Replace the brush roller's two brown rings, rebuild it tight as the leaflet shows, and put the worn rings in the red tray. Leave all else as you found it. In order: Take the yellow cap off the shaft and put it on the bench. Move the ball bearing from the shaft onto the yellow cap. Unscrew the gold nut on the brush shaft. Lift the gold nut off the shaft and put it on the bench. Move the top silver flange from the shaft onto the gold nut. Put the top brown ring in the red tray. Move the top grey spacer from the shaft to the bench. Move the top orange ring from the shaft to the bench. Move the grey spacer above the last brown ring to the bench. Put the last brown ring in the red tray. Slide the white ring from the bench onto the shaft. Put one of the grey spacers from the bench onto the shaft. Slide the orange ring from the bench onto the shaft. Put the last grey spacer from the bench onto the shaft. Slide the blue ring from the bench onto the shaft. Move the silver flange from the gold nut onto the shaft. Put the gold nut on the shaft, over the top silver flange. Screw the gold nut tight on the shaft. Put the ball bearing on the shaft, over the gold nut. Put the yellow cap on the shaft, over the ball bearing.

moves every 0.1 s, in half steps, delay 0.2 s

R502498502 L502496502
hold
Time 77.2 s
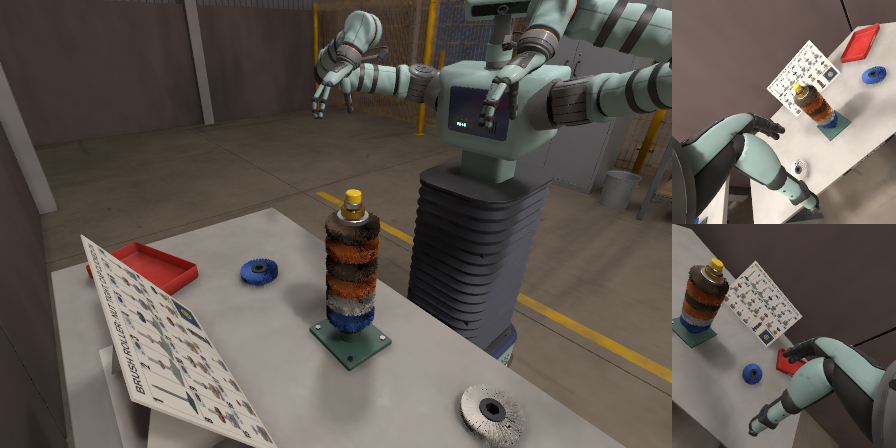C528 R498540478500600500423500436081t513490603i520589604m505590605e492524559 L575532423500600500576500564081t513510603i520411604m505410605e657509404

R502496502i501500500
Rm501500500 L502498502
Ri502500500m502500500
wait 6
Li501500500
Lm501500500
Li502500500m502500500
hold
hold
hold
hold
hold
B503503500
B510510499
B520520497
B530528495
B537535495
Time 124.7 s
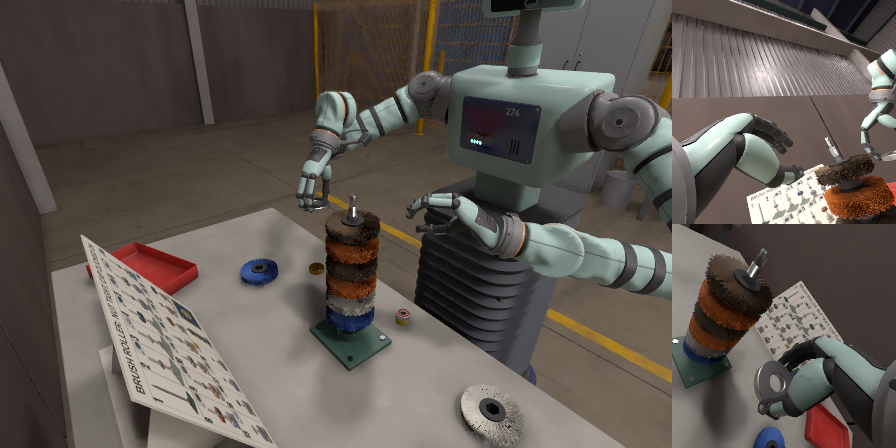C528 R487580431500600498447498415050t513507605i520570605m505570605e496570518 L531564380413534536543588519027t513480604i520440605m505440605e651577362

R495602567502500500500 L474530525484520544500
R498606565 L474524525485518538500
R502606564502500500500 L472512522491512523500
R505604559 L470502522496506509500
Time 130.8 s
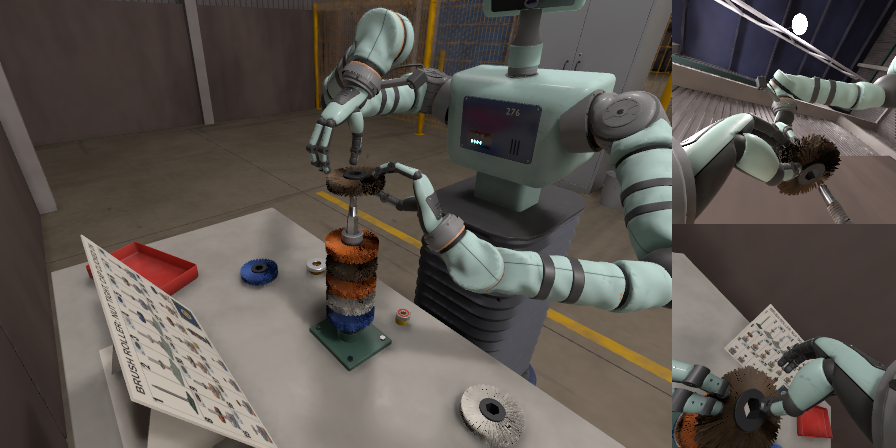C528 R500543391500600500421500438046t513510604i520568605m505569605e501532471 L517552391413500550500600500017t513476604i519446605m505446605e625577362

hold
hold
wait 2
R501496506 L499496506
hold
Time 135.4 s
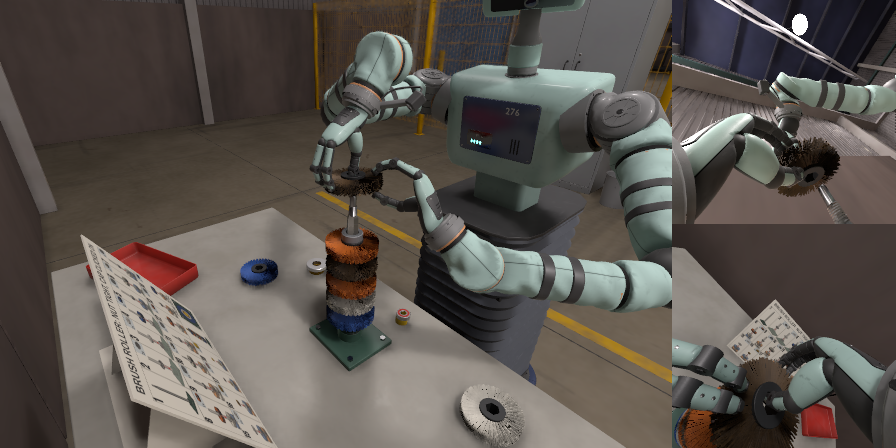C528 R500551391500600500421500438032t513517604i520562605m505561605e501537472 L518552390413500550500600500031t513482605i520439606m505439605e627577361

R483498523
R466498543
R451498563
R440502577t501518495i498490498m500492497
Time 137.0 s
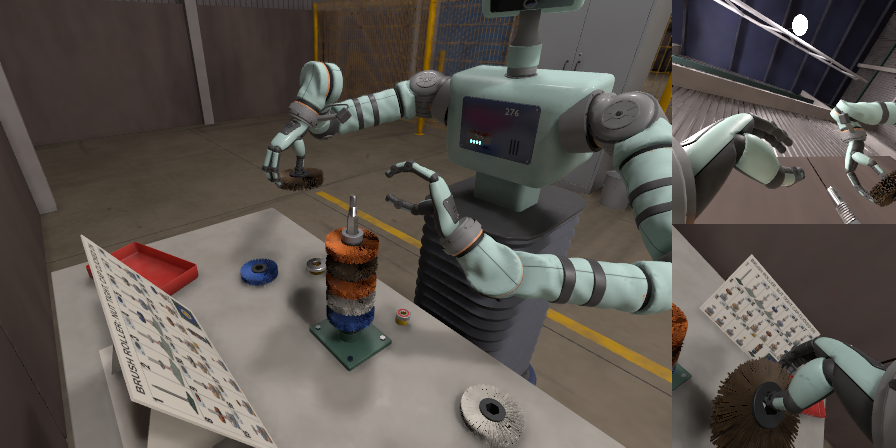C528 R474563427500600500421500438031t513517604i520562605m505561605e490552509 L522552388413500550500600500031t513482605i520439606m505439605e631576360

B500497503
B501489511
B501478523
B502466534
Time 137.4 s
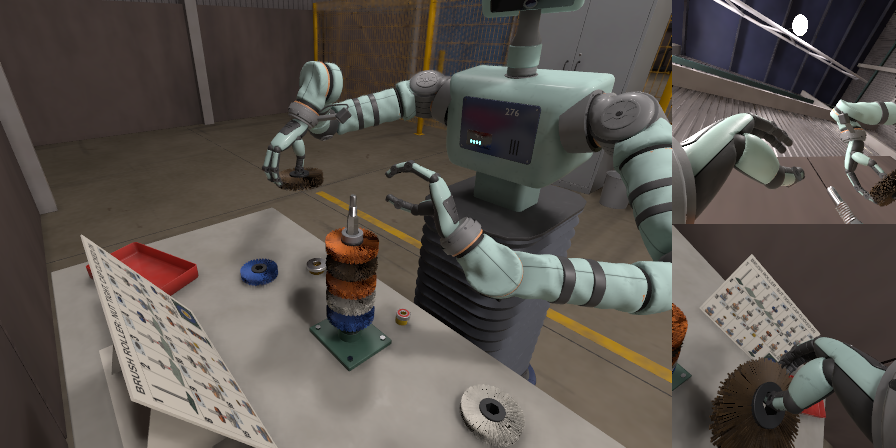C528 R474563427500600500421500438032t513517604i520562605m505561605e489552509 L522552388413500550500600500031t513482605i520439606m505439605e631576361

B503456544
B504448553
B505441559
B505437564
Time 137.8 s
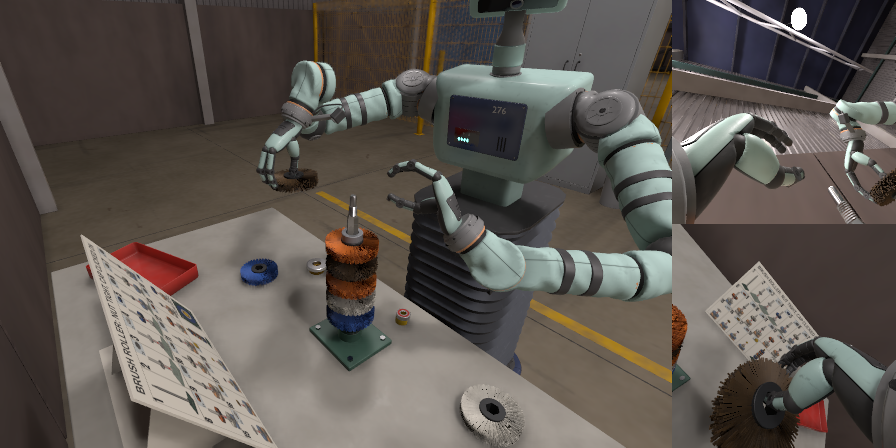C528 R470563423500600500428500431032t513517604i520562605m505561605e478552507 L523552389409500541500600500031t513482605i520439606m505439605e633576373

B505436565
B506437564
B505440561
B504444556
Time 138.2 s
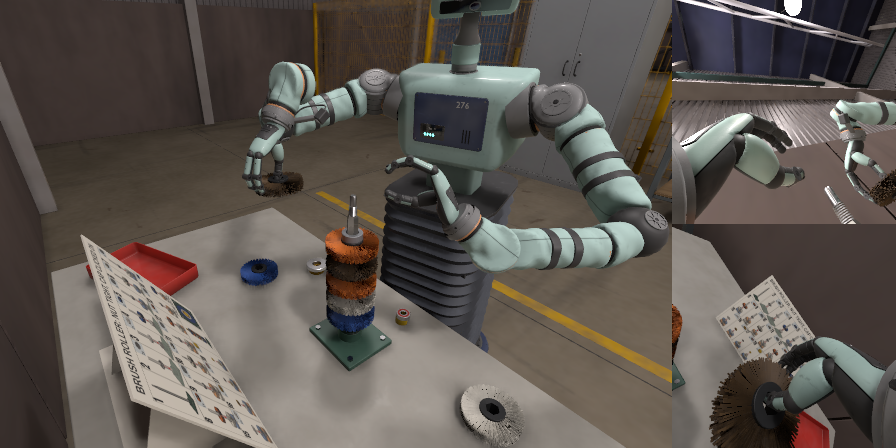C528 R464563417500600500442500418032t513517604i520562605m505561605e456552500 L522552393403500523500600500031t513482605i520439606m505439605e634576398

B504452548
B503462539
B501472529
B501484517
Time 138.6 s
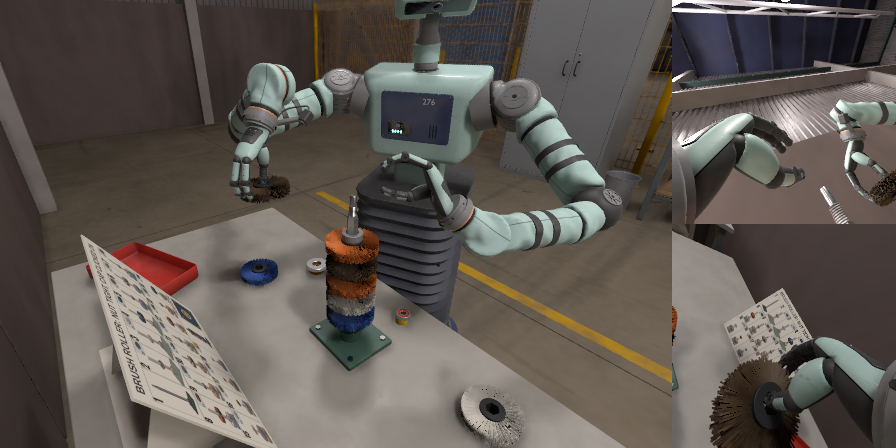C528 R459563410500600500457500410032t513517604i520562605m505561605e438552490 L520552397400500506500600500031t513482605i520439606m505439605e631576420

hold
hold
hold
hold
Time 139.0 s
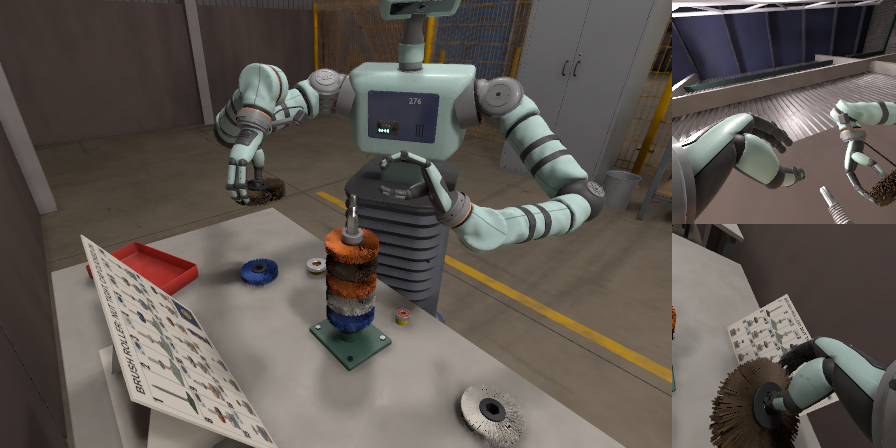C528 R459563407500600500462500407032t513517604i520562605m505561605e433552485 L520552397400500500500600500031t513482605i520439606m505439605e629576428

hold
hold
hold
hold
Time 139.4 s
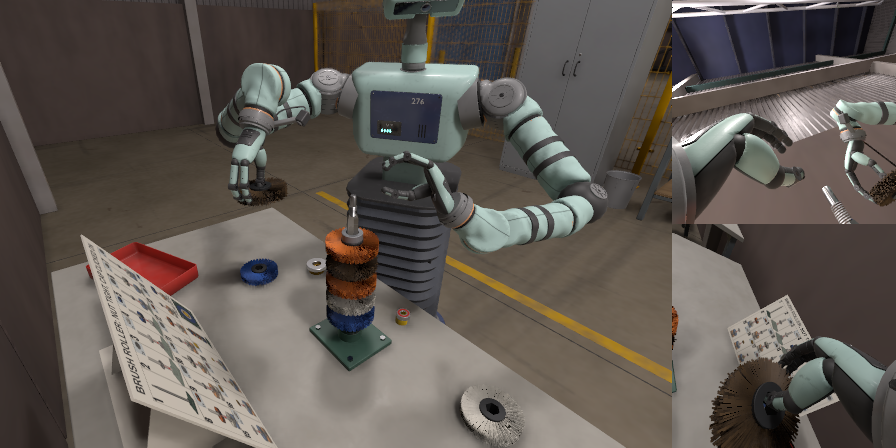C528 R460563407500600500462500407032t513517604i520562605m505561605e433552486 L521552397400500500500600500031t513482605i520439606m505439605e629576427

R477514511
R450532522
R426546528
R409556531t502520495i498489498m500492498
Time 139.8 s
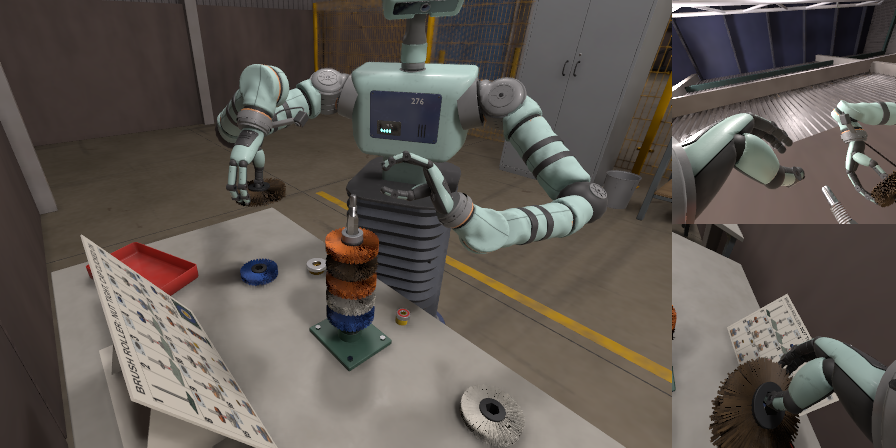C528 R457565408500600500462500407032t513517604i520562605m505561605e432553488 L521552397400500500500600500031t513482605i520439606m505439605e629576427

R405560532t502518495
R404560534t503521495m500491498
R406560536t503523493i499487497m500490497e490532561
R407560538t502524493i499486497
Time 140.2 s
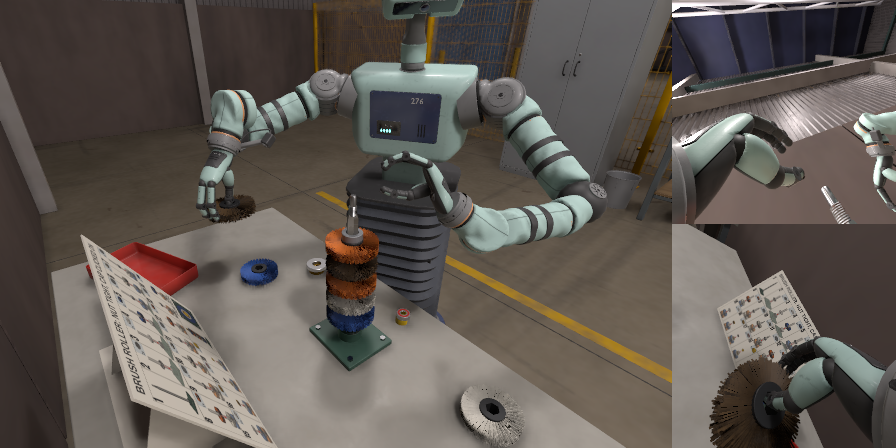C528 R439577414500600500462500407032t513517604i520562605m505561605e427560502 L521552397400500500500600500031t513482605i520439606m505439605e629576427

R406560542
R406558544
R410558545
R410558545
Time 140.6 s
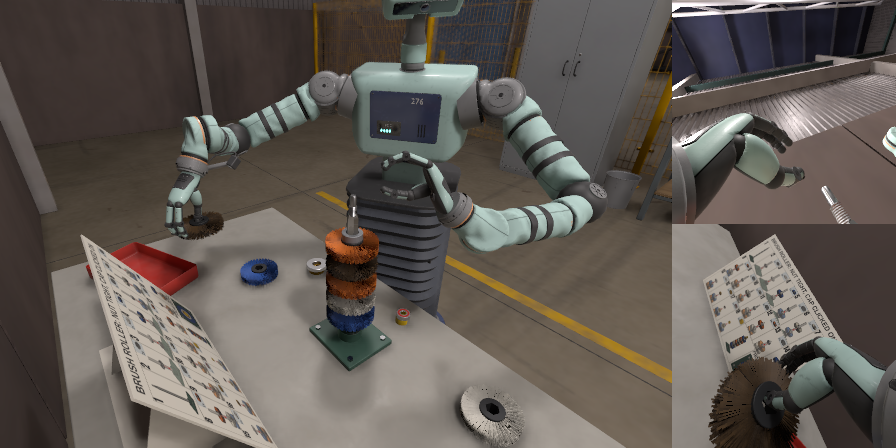C528 R418591422500600500463500407031t513517604i520561605m505561605e424566516 L521552397400500500500600500031t513482605i520439606m505439605e629576427

R410558545
R414560544
R421562540
R433564534
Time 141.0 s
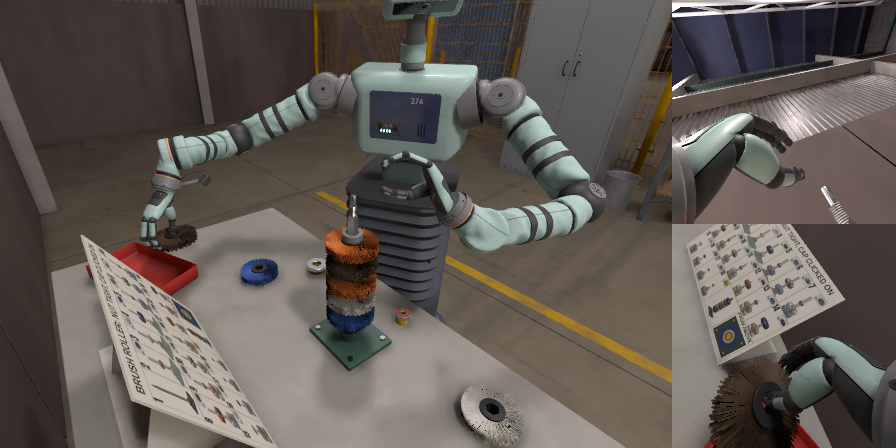C528 R397605432501600500462500407031t513517604i520561605m505561605e424568524 L521552397400500500500600500031t513482605i520439606m505439605e629576427

R460558522
R486548509
R500526502
Rt502521494i498488497m500492498
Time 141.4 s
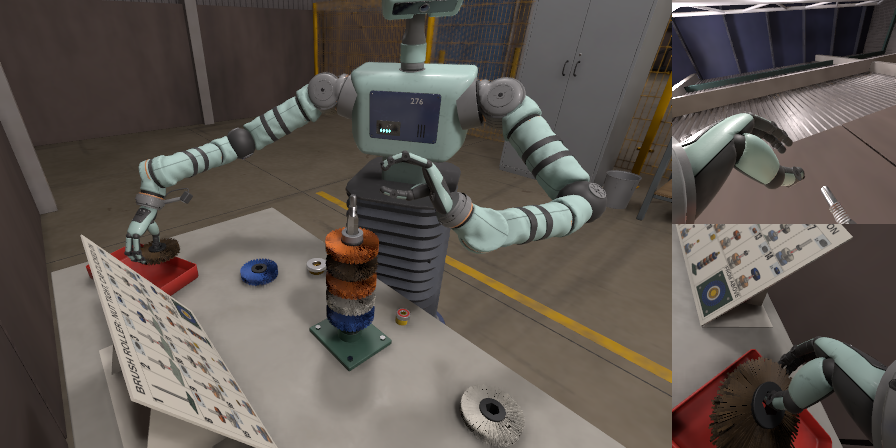C528 R382619439501600500462500407031t513517604i520561605m505561605e426572525 L521552397400500500500600500031t513482605i520439606m505439605e629576427

R504496501t501517496i498490498m500494499
hold
R502496500m500493498
hold
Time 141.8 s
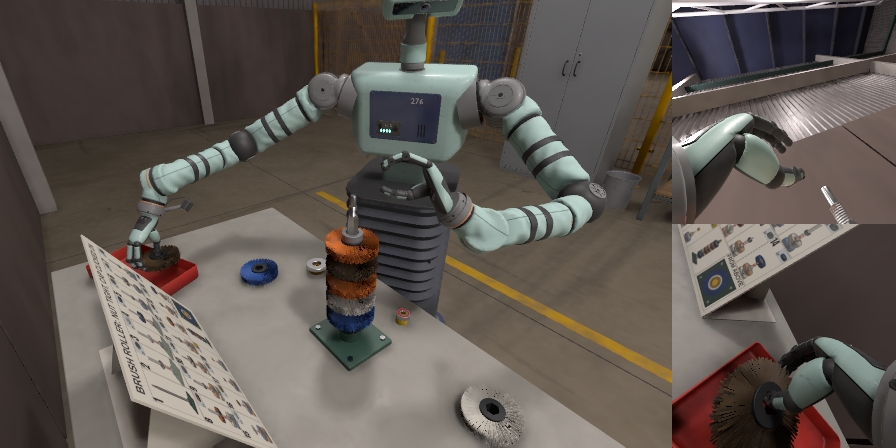C528 R382623439500600500462500407032t513517604i520562605m505561605e427573524 L521552397400500500500600500031t513482605i520439606m505439605e629576427

hold
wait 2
R504494501
R504494499
hold
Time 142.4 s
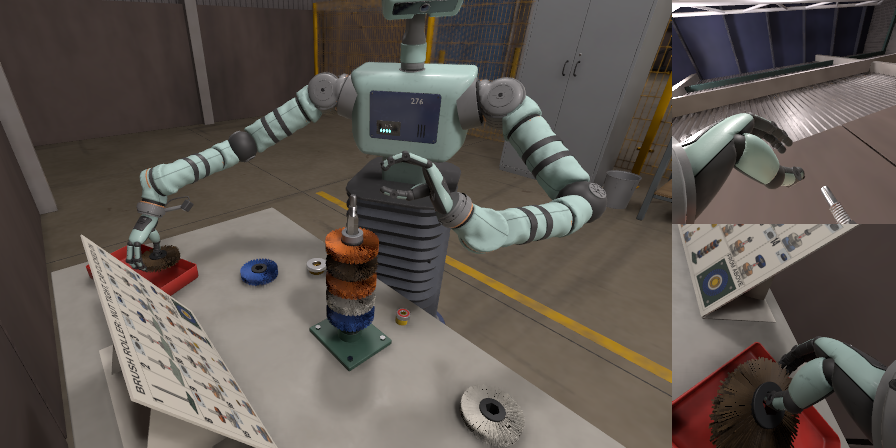C528 R382623439500600500462500407032t513517604i519562606m505561605e427573524 L521552397400500500500600500031t513482605i520439606m505439605e629576427

R502494500
hold
hold
R498516502
R494536501
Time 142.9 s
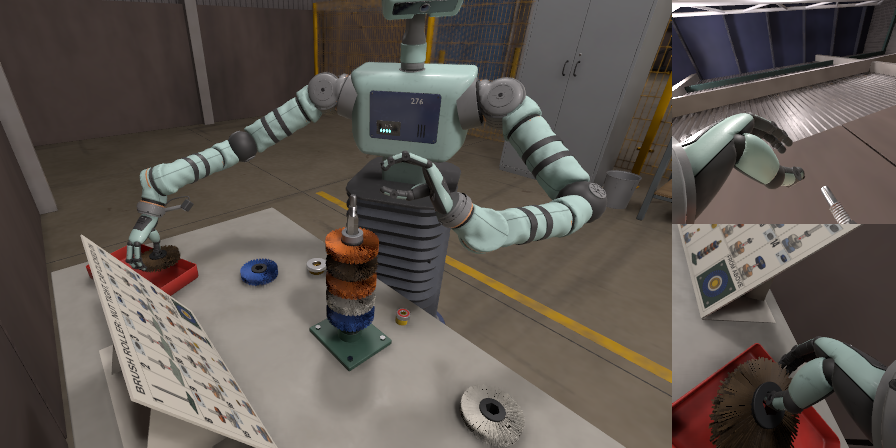C528 R382623439500600500462500407032t513517604i519562606m505561605e427573524 L521552397400500500500600500031t513482605i520439606m505439605e629576427

R496544501t501518496
R502546502t502521494i499488497m500491497
R502540502t502522494
R502530500t501517496i499491498m500493498
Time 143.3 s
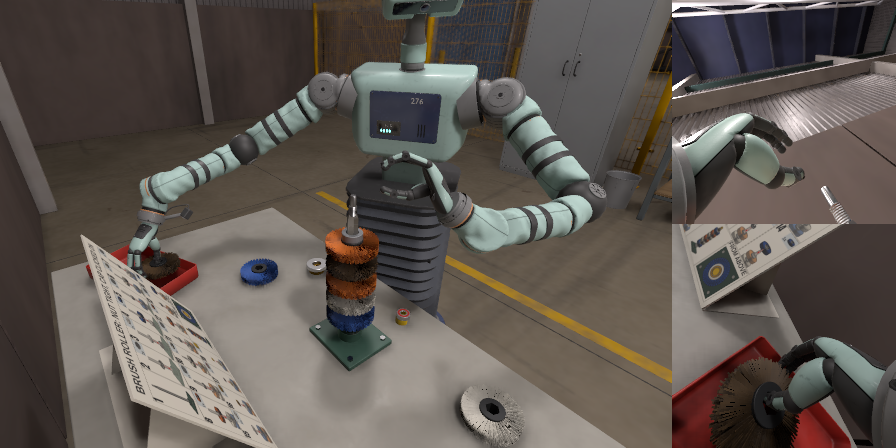C528 R381630439500600500462500407032t513517605i519562606m505561605e429576521 L521552397400500500500600500031t513482605i520439606m505439605e629576427

R504514501t500506499i499497500m500498500
Rt500499500i500501500m500501500
Rt500499500i500501500m500501500
Rt500498500i500502500m500502500
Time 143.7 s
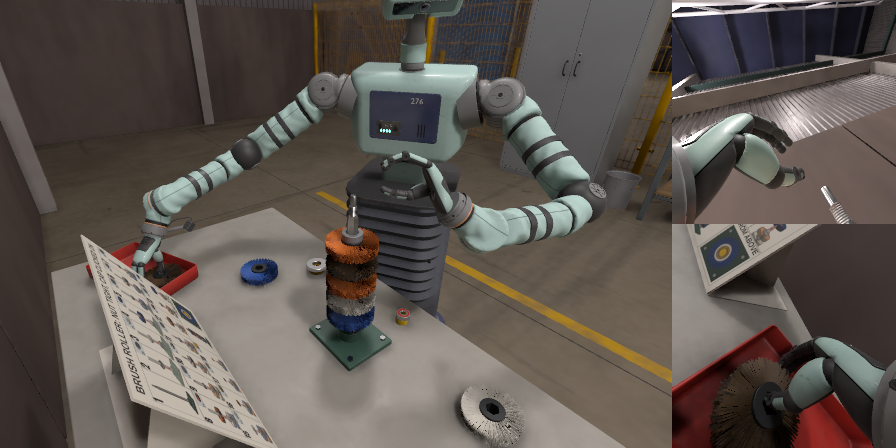C528 R381637439500600500462500407032t513517605i520562606m505561605e431578519 L521552397400500500500600500031t513482605i520439606m505439605e629576427

Rt500498500i500503500m500503500
Rt500496500i500504500m500504500
Ri500503500
Rt500498500i500501500
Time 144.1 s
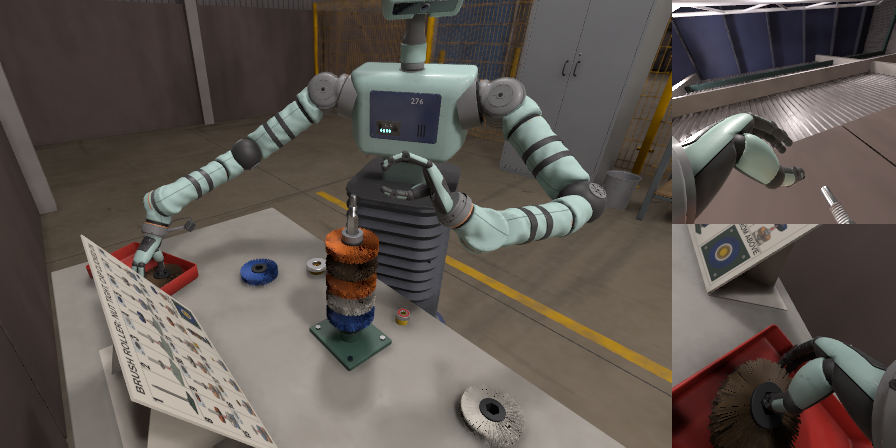C528 R381637439500600500462500407037t513514605i520564606m505564605e431578519 L521552397400500500500600500031t513482605i520439606m505439605e629576427

hold
Rt500501500
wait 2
R502466500
R504436501
R515432499
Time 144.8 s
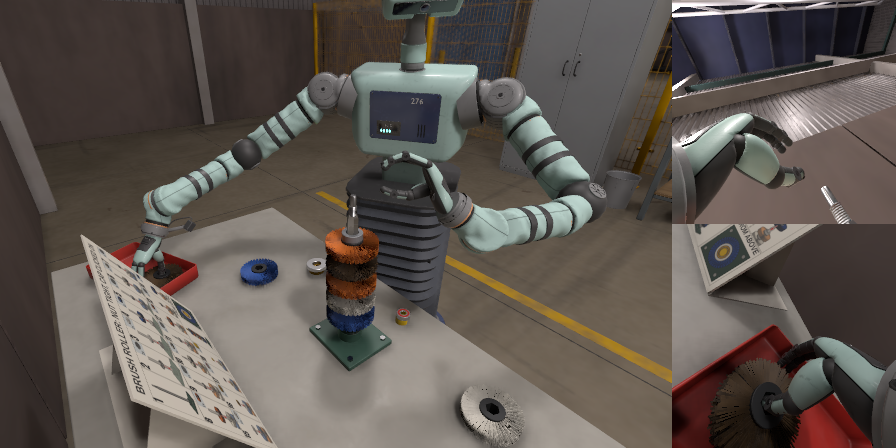C528 R381637439500600500462500407042t513512605i520567606m505567605e431578519 L521552397400500500500600500031t513482605i520439606m505439605e629576427

R528440494
R559442485
R588442473500498500500
R604442468500494500500e502502500
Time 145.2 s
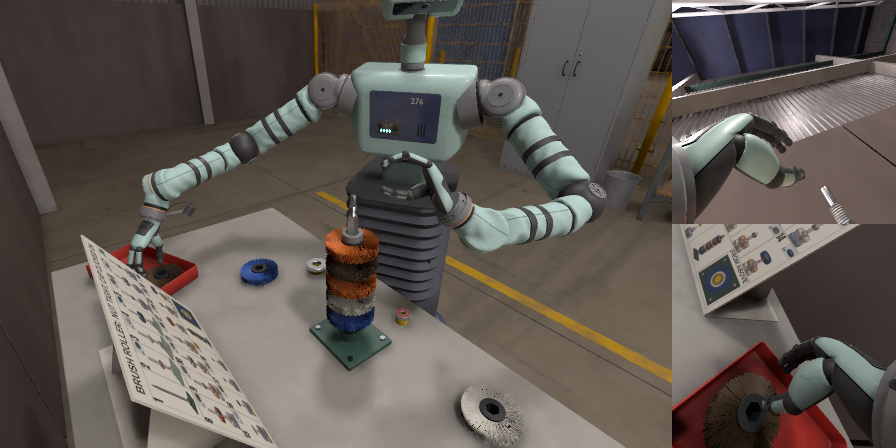C528 R384624438500600500462500407042t513512605i520567606m505567605e427574524 L521552397400500500500600500031t513482605i520439606m505439605e629576427

R606444467500492498500e503504486
R591452469500494498500
R569462477
R538476486
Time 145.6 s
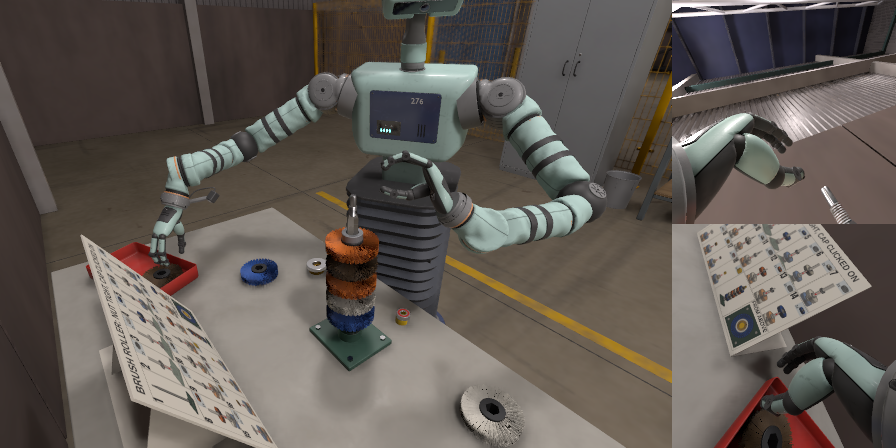C528 R404613431499600500465500406042t513512605i520567606m505567605e427574525 L521552397400500500500600500031t513482605i520439606m505439605e629576427

R513490497
hold
hold
hold
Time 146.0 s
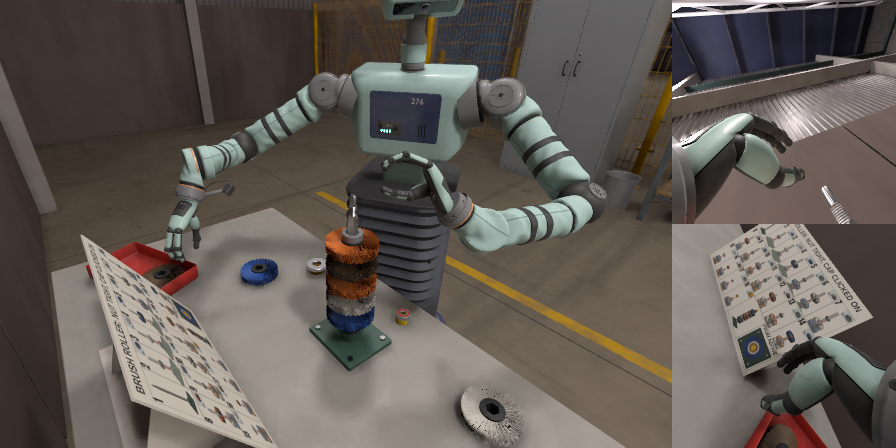C528 R414608428500600500466500406042t513512605i520567606m505567605e427574523 L521552397400500500500600500031t513482605i520439606m505439605e629576427

hold
R502498500
hold
R502498502
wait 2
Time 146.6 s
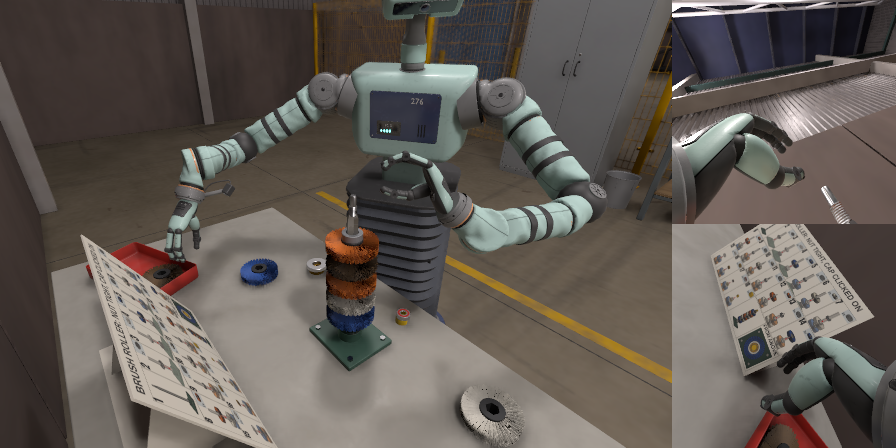C528 R414608428500600500466500406042t513512605i520567606m505567605e427574523 L521552397400500500500600500031t513482605i520439606m505439605e629576427

hold
B500503497
B500511489
B500522477
B501534466
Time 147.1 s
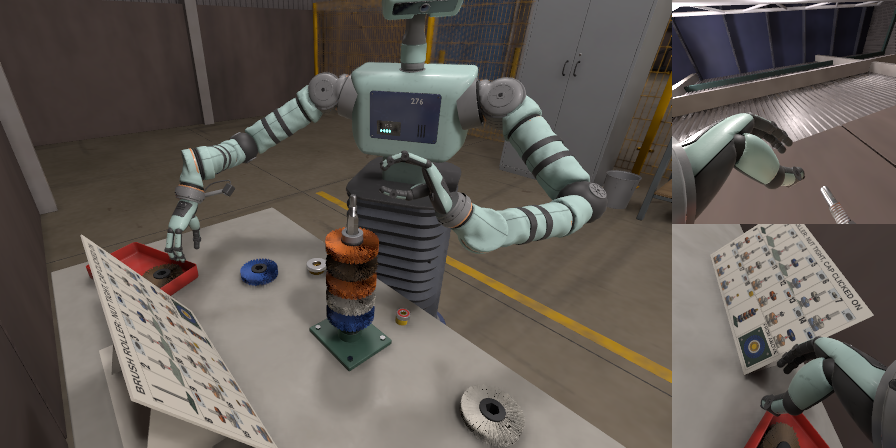C528 R413608429500600500466500406042t513512605i520567606m505567605e428574523 L520552397400500501500600500031t513482605i520439606m505439605e629576427

B502545456
B502553448
B502559441
B503563437
